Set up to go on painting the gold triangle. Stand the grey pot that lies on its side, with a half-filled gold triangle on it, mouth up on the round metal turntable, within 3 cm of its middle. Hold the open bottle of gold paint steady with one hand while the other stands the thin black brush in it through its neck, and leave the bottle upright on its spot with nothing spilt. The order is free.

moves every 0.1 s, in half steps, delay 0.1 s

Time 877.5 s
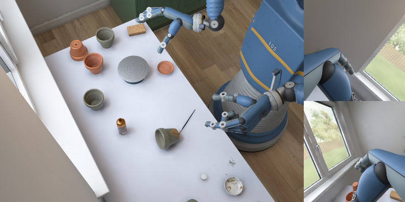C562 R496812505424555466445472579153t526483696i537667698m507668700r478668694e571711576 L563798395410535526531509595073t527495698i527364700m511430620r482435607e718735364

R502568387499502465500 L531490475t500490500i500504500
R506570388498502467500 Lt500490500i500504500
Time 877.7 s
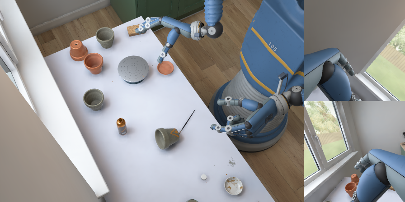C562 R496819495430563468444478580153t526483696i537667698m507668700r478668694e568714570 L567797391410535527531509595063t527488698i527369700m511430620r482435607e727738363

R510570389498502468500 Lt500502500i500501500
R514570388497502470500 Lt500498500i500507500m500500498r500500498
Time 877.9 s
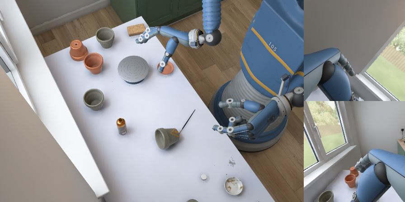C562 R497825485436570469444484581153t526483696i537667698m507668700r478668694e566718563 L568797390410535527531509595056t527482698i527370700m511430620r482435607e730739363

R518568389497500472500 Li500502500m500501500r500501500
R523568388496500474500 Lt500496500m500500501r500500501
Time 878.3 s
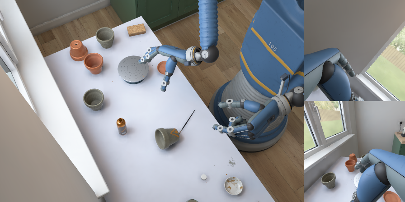C562 R500838465448580470445495583153t526483696i537667698m507668700r478668694e563728548 L568797390410535526531509595054t527482698i527373700m511430620r482436607e730739363

R526570391496500476500 Lt500490499i501511499m500500496r500500496
R528570392495500478500 Lt500499500i500501500m500500499r500500499
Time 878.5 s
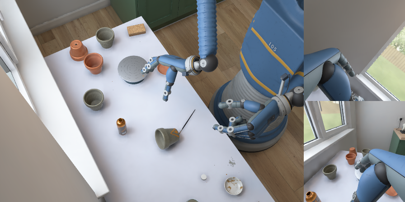C562 R503845455454584471446500584153t526483696i537667698m507668700r478668694e562734540 L568797390410535526531509595051t527479698i527374700m511430620r482435607e730739363

R530570390495500478500 Lt499500500i500496500m500500501r500500501
R532568391495500480500 L501496502i499493500
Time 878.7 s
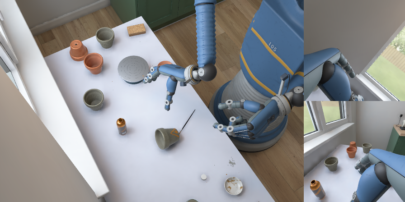C562 R505851445460587471447504584153t526483696i537667698m507668700r478668694e561741533 L568797390410535526531509595046t527476698i527378700m511430618r482436605e729739363

R534570391495500480500 Lt500501500r500500501
R536570394494500482500
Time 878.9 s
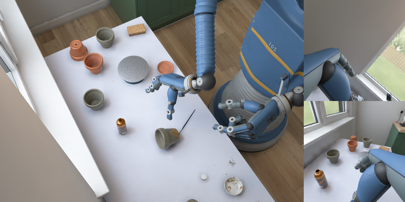C562 R508858435466589471448508585153t526483696i537667698m507668700r478668694e562748525 L568797390410535526531509595050t526478698i527373700m511430620r482435607e729739363

R535568397496500483500
R530560409496500484500
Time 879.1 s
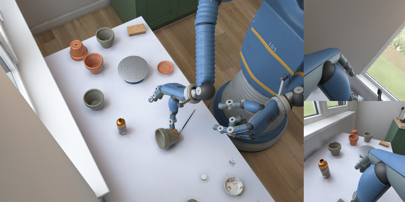C562 R512864425472591471450512586153t526483696i537667698m507668700r478668694e563756517 L568797390410535526531509595050t527478698i526373700m511430620r482436607e729739363

R526548424495500488500
R518534445494500492500
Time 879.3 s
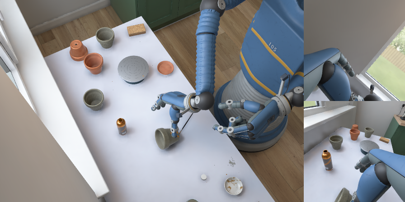C562 R515870417477593471451514586153t526483696i537667698m507668700r478668694e566765510 L568797389410535526531509595050t527478698i526373700m511430620r482436607e729739363

R510520468
R503508486
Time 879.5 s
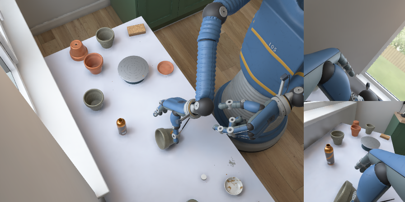C562 R516873412480593471452517586153t526483696i537667698m507668700r478668694e569771505 L568797390410535526531509595050t527478698i526373700m511430620r482436607e729739363

hold
L501496504
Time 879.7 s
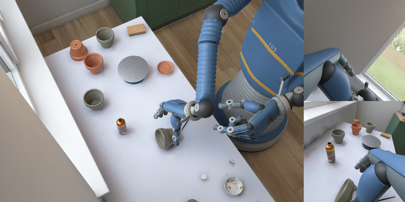C562 R517874410479593470452517586153t526483696i537667698m507668700r478668694e570773503 L568797390410535526531509595050t527478698i526373700m511430620r482436607e729739363

hold
hold
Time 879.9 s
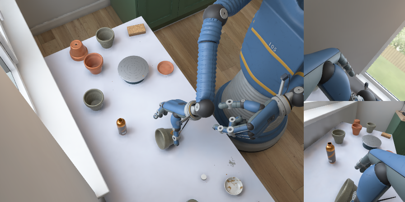C562 R517874410479593469452518586153t526483696i537667698m507668700r478668694e570773503 L568797390410535526531509595050t527478698i526373700m511430620r482436607e729739363

R501496504
hold
L503494505
L502492507
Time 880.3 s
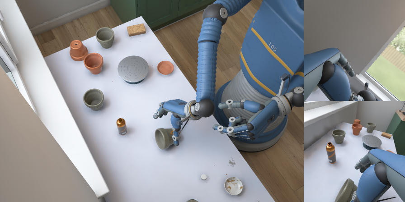C562 R517874410479593469451518586153t526483696i537667698m507668700r478668694e570773504 L568797390410535526531509595050t527478698i526373700m511430620r482436607e729739363

hold
hold
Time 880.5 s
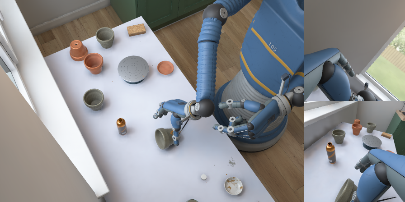C562 R516874411479593469451518586153t526483696i537667698m507668700r478668694e570773504 L569796390410535526531509595050t527478698i526373700m511430620r482436607e730739363

hold
hold
R498512500t500505502i500495501m500494500r500494500 Lt501495496i500506496
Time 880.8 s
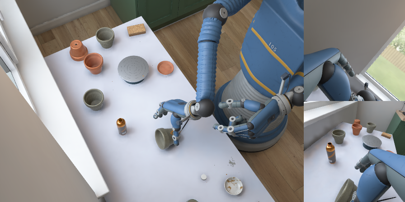C562 R516874411479593469451518586153t526483696i537667698m507668700r478668694e570773504 L568796390410535526531509595050t527478698i526373700m511430620r482436607e730738363

R494530492t500511502i500489501m500488500r500488500 Lt502489489i503512485
R489556485i500488501m500488500r500488500 Lt502488482i504513480
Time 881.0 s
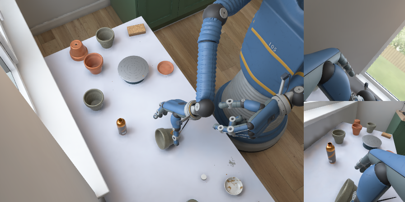C562 R516874410479593469451518586153t526484697i537666699m507667700r478667694e570773504 L568796390410535526531509595048t527476697i526375699m511430620r482436607e730738363

R485570480500500500500t500513500i500488500m500488500r500488500 Lt501495489i504510484
R484572481t500510500i500489500m500488500r500488500 Lt500500497i501503493
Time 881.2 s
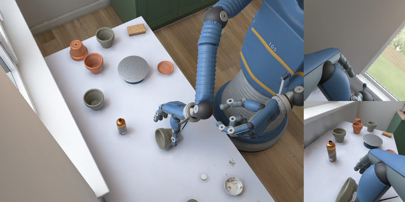C562 R516879409480593469451518586138t527492698i537656700m507657700r478658694e571778502 L569796390410535526531509595032t529466687i529386685m511430620r482436607e730738363

R486564482t500510500i500489500m500488500r500488500 Lt500495494i500503499
R490548489t500511500i500489500m500488500r500488500 Lt501494493i500504500
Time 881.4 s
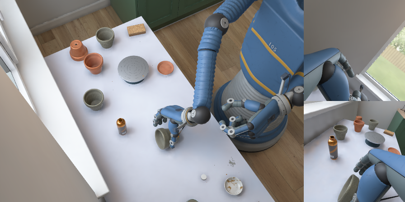C562 R514886407480593470452517586123t527500698i537649700m507650700r478650694e573785498 L568796390410535526531509595030t529466683i531390678m511430620r482436607e729738363

R496530493t500510500i500489500m500488500r500488500 Lt501496494
R498514500t500510500i500501500m500488500r500488500 Lt500498498
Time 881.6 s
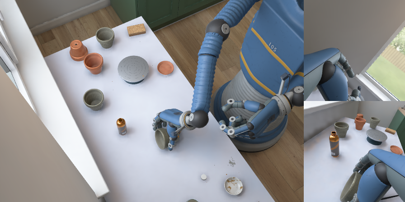C562 R513891405480593470452517586111t527505698i537642700m507642700r478643694e575791496 L568796390410535526531509595025t529461678i531391679m511430620r482436607e729738363

Rt500497500m500488500r500488500 Lt500498500
Rm500488500r500488500
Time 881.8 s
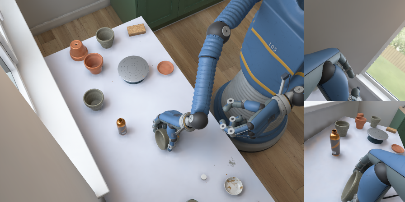C562 R512892404480593469452518586104t526507698i537640700m507635700r478635694e576792496 L569796390410535526531509595023t529460676i531393678m511430620r482436607e729738363

Rt500505500i500496500m500501500r500501500 Lt500497500
Rt501519500i500490500m500503499
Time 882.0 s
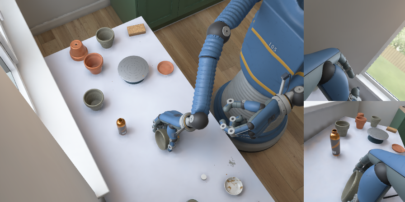C562 R512893404479593469452518586105t526504698i537643700m507628700r478627694e576793496 L569796390410535526531509595021t529459676i531393678m511430620r482436607e729738363

Rt501528500i500486500m500502499
Ri500488500m500496499 Lt500499500
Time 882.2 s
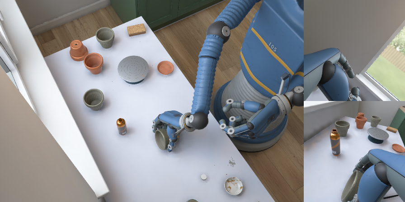C562 R512893404479593469451518586102t527508698i537639700m507631700r478630694e576792496 L568796390410535526531509595020t529457676i531393678m511430620r482436607e729738363

Rt501524499i500485500m500492499r500499500
hold
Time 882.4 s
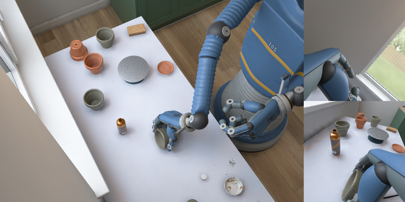C562 R512893404479593469452518586099t527510698i537640700m507632699r478631694e576792496 L568796390410535526531509595019t529457676i531393678m511430620r482436607e730738363

hold
R502488509 L500498506496504499500t500495500i500505500
R503478511500498500500 L498500508492508498500
R503462519500498502500 L498504510487516495500i500505500
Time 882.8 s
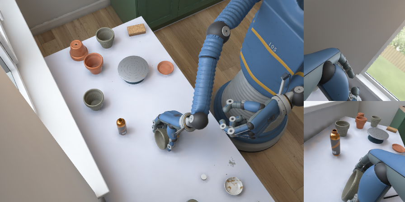C562 R512893405479593469452518586099t527510698i537640700m507632699r478631694e576792496 L568796390410535526531509595018t529456676i531394678m511430620r482436607e730738363

R499448527497498505500 L499510512484522492500t500498500i500505500
R492442546496498509500 L498516516478526490500t500498500
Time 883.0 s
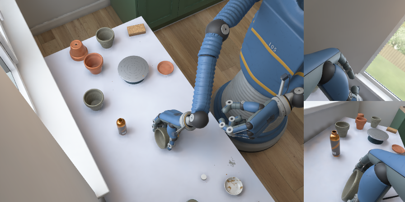C562 R512891405479593469451518585099t526510698i537640700m507632699r478631694e574789497 L568797391412537529535512593012t529452676i531398679m511430620r482436607e730739363

R487438561492498515500 L497522520476530490500t500498500i500503500
R476442578491498520500 L494528523474530489500t500497500i500501500
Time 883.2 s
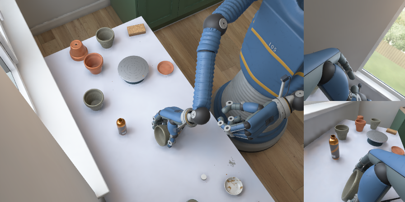C562 R512886408476591467450518585099t526510698i537640700m507632699r478630694e570782501 L568799392415542533543516589010t529451676i532401679m511430620r482436607e732739363

R466446592488498524500 L493534527474530489500t500500499i500502499m500500499r500500499
R457448603487498528500 L492540531474530489500t500500499i500500499m500499500r500499500
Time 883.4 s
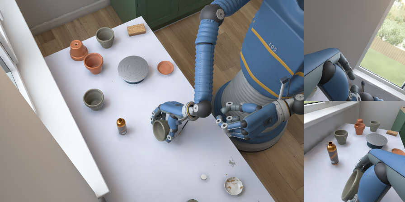C562 R510882414471588464448517584099t526510698i537640700m507632699r478630694e566773508 L567802394420547537551521583008t529450676i532401679m511430620r482436607e733740363

R450450613484498531500 L491548537472532489500t500499500i500500499m500500501r500500501
R449448619483498535500 L488554540472534487500i500499500m500500501r500500501
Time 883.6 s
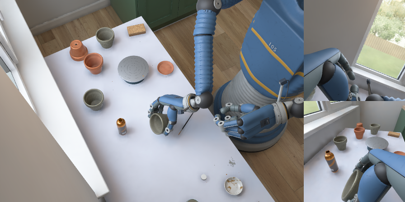C562 R506877422463583459445516582099t526510698i537640700m507632699r478630694e562764515 L567806397425552541559526576008t529450676i532402678m511430619r482435606e732740363

R449452625482498537500 L487562542470536486500i500500501
R449454627482500537500 L486564546470536486500
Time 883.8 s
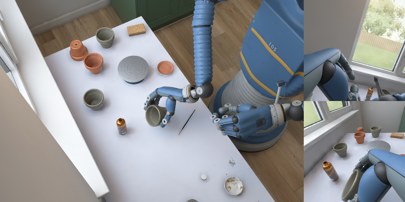C562 R502873431455576453442515580099t526510698i537640700m507632699r478630694e559756522 L566811400431558543568530567007t530449676i532401678m511430620r482435607e730740363

R448460629482500537500 L486570548470536486500
R446464629482500537500 L485572552470536488500
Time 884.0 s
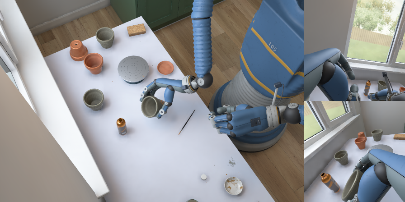C562 R497869441447567448439513578099t526510698i537640700m507632699r478630694e558750529 L565817404439565545576532556007t530448676i532401679m511430620r482435607e726739362

R448468631482500539500 L484576554470536488500
R448472631482500539500 L484578556470536488500
